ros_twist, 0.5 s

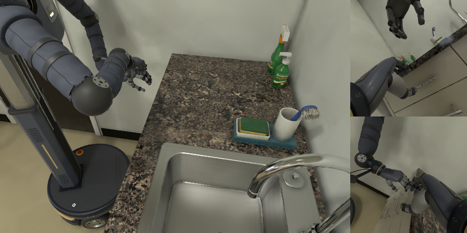R 373 -24 987, 7 16 -99, 40 90 17, 45, tips 15 17 124, 21 77 125, 4 77 125, -13 77 121, -28 79 109. L 424 57 869, 76 -31 -58, -53 22 -82, 45, tips 15 -16 124, 21 -76 125, 4 -77 125, -13 -77 122, -28 -79 109. Base. Camera 381 -913 1589, 14 70 -70, 98 -20 0

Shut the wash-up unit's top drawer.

right_twist: {linear: {x: 0.000, y: 0.000, z: 0.000}, angular: {x: 0.00, y: 0.00, z: 0.00}}
right_gripper: {position: 0.046}
right_thumb: {thumb_x: 0.000, thumb_y: 0.000, thumb_z: 0.000}
right_index: {index_x: 0.000, index_y: 0.000, index_z: 0.000}
right_middle: {middle_x: 0.000, middle_y: 0.000, middle_z: 0.000}
right_ring: {ring_x: 0.000, ring_y: 0.000, ring_z: 0.000}
right_little: {little_x: 0.000, little_y: 0.000, little_z: 0.000}
left_twist: {linear: {x: -0.006, y: -0.004, z: 0.006}, angular: {x: 0.00, y: 0.00, z: 0.00}}
left_gripper: {position: 0.046}
left_thumb: {thumb_x: 0.000, thumb_y: 0.000, thumb_z: 0.000}
left_index: {index_x: 0.000, index_y: 0.000, index_z: 0.000}
left_middle: {middle_x: 0.000, middle_y: 0.000, middle_z: 0.000}
left_ring: {ring_x: 0.000, ring_y: 0.000, ring_z: 0.000}
left_little: {little_x: 0.000, little_y: 0.000, little_z: 0.000}
cmd_vel: {linear: {x: 0.000, y: 0.000}, angular: {z: 0.000}}
